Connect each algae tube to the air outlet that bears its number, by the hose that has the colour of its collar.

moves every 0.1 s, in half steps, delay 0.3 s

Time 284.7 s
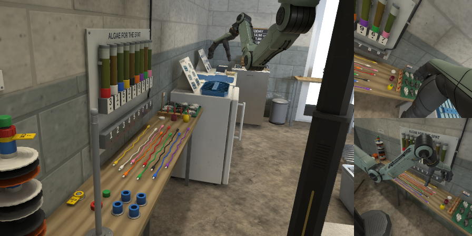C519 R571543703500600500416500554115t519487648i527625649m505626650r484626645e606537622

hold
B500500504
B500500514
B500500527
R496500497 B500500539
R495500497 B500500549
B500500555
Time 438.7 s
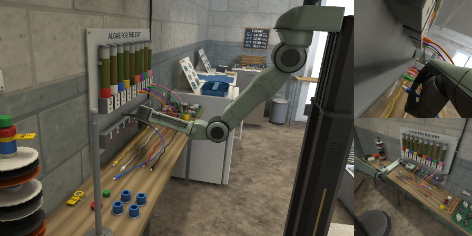C519 R461629613483584552517450585002t524539629i525566631m508554576r486551567e553604540

R500500500
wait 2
R498502502500504500500
R497504504500508498500
R497506505500510498500
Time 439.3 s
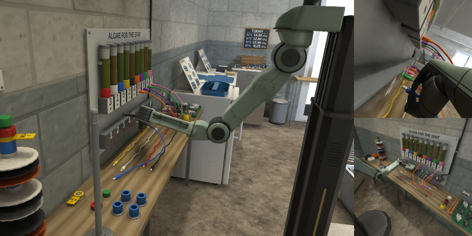C519 R462629613483584552517450585002t524539629i525566631m508554576r486551567e554605540

R497508504498512498500
R493504505498510498500
R487502505500508498500
R483500505
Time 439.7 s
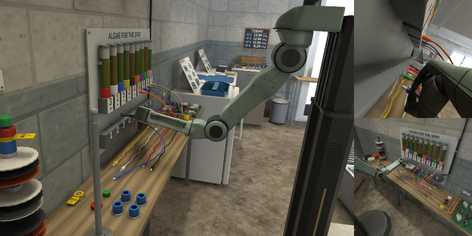C519 R461630614486584553520450584002t524539629i525566631m508554576r486551567e551602540

R484498501
R490496500t501506498
hold
hold
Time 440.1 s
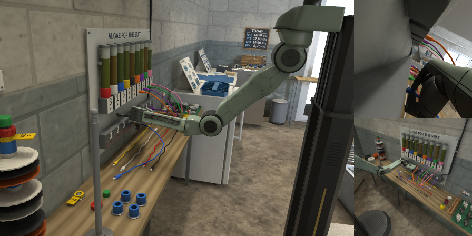C519 R459630615491584554525450583002t524539629i525567631m508554576r486551567e544597541

hold
hold
R498500500
hold
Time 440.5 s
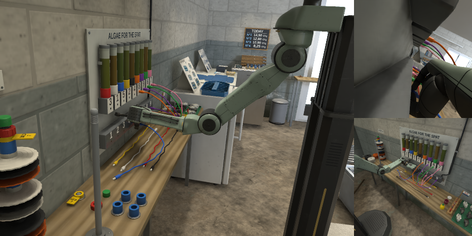C519 R458630615491584554525450583002t524539629i525567631m508554576r486551567e544596541

hold
hold
hold
hold
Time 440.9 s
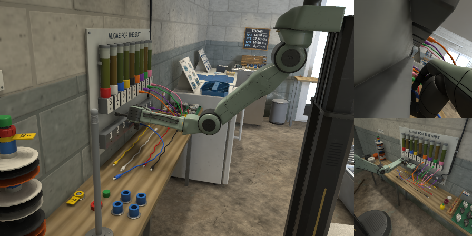C519 R458630615491584554525450583002t524539629i525567631m508554576r486551567e544596541

hold
R498498500
R496494497t501509496i502492496m500500501r500500501
R497492495t501513494i502488493
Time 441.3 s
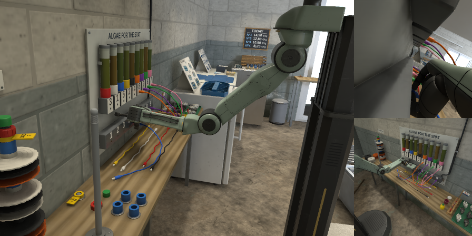C519 R458630615491584554525450583002t524539629i525567631m508554576r486551567e544596541

R497492495t502517491i503485490
R497492495i503485491m500500499
R497494495500500502500t502514493i503487492r500500499
R493496496501500506500t502517491i503484490
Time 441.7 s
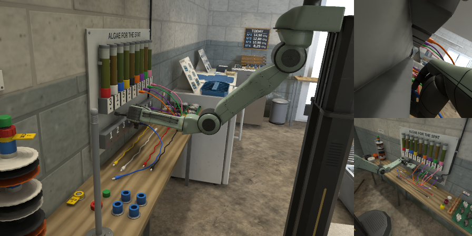C519 R457629614491584554525450583002t524539629i525567631m508554577r486551568e544596541

R492500500502502509500t502516492
R487500501504500509500t502517492
R487500505504500511500t503519490i503482488
R485500505504502511500t504522488i504480486
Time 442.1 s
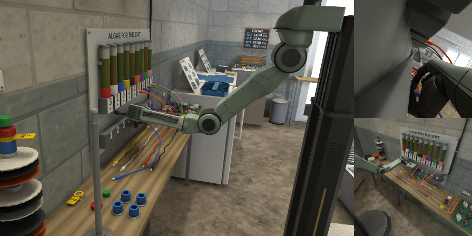C519 R457628613489584554526450583001t524540629i527567631m508554576r486551567e544596541

R485500505502502511500t505524486i505478484
Rt506526485i505476482
hold
R495498503
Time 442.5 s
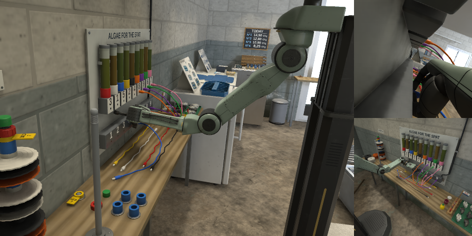C519 R455628613484581556531450581001t521540629i525567631m508554576r486551567e543596540

hold
hold
hold
R506498499t506524486i505477483
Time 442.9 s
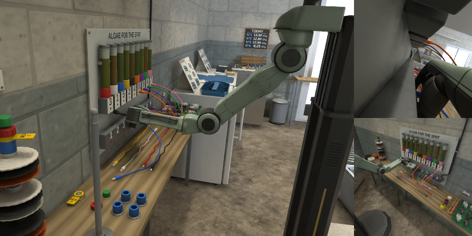C519 R454628614482581556532451581001t521541629i524567632m508554576r486551567e543595540

R515498497t506520489i505481486
R523498497t505517491i504483488
R528496494t503516492i503485490
R526496495502500500500t502515493i503486491
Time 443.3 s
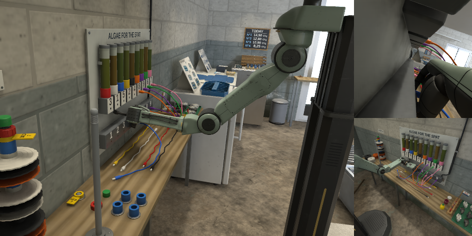C519 R454628614481581556532451581001t523540629i525566632m508554576r486551567e544597540

R515500499t501510495i502490493r500501500
R506504501t500506498i500494496m500501499
hold
Rt500505498
